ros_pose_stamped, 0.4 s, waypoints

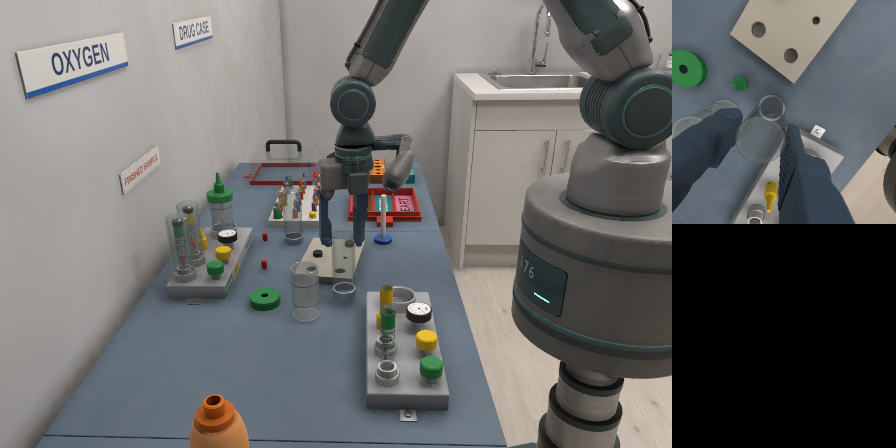R 476 -110 131, -1 0 -100, -100 9 1, 42. Base. Camera 722 763 549, -22 -89 -40, -97 24 -2
pose: {position: {x: 0.4755, y: -0.1105, z: 0.1306}, orientation: {x: 0.676, y: -0.737, z: -0.004, w: 0.002}}
gripper: {position: 0.0421}
base: {forward: 0.0000, left: 0.0000, turn_left: 0.000}

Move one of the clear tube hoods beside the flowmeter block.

pose: {position: {x: 0.4754, y: -0.1102, z: 0.1270}, orientation: {x: 0.676, y: -0.737, z: -0.004, w: 0.002}}
gripper: {position: 0.0378}
base: {forward: 0.0000, left: 0.0001, turn_left: 0.000}
